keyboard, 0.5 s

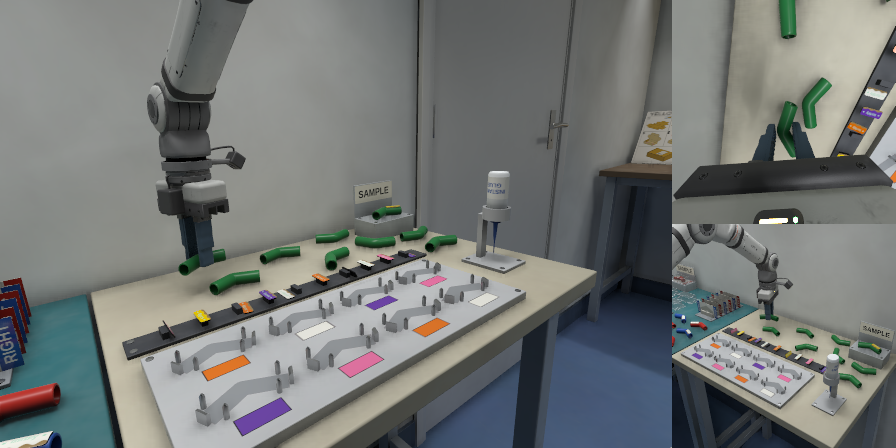R -225 184 548, -1 100 1, 84 1 -55, 23. Camera 235, -1 25 97, 100 4 0

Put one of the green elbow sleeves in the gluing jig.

> d57 r1 s118 e9 x1
